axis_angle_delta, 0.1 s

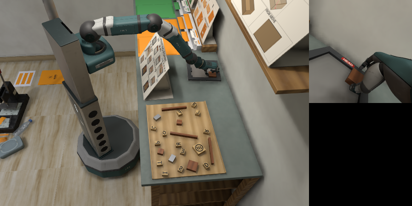R 712 -378 36, 31 -8 -95, 74 -60 30, 35, tips 15 13 125, 15 81 125, 6 44 74. Base. Camera -343 -1084 1172, 39 50 -77, 79 -61 0

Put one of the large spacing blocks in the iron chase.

position: 0.5 -0.5 0.0; rotation: -0.18 -0.97 0.14 0.3; gripper: 3.5; thumb: 0.0 0.0 0.0; index: 0.0 0.0 0.0; middle: 0.0 0.0 -0.1
base: 0.0 0.0 0.0
